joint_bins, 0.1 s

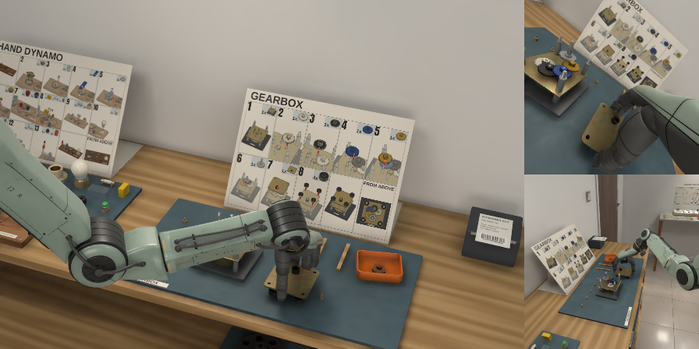R joints 63 29 71 30 -78 -56, 468 -503 904, 0 0 -100, 99 -13 0, 91, tips 20 3 149, 30 114 152, 8 113 150, -13 49 72. Torso joints 735. Camera -777 -712 1944, 83 19 -53, 25 -97 4

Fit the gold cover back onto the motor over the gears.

128 128 130 128 126 129 169 128 128 128 128 128 128 128 128 128 128 128 127 128
